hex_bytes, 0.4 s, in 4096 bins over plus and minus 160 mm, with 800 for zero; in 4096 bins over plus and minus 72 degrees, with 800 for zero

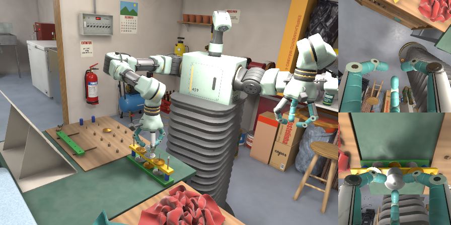R -39 484 842, 0 100 0, -23 0 97, 39, tips 0 -27 133, 24 14 133, -23 15 133. L 423 292 726, 0 100 0, -99 0 -11, 31, tips 0 23 132, 20 -12 133, -20 -12 133. Base. Camera 1410, 3 36 93, 100 -8 0

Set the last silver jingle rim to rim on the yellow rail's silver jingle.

7FF7FC941800800800D4680080080080580E8037FF80B80E800800800800800800C88800800800800800800800800800800800800
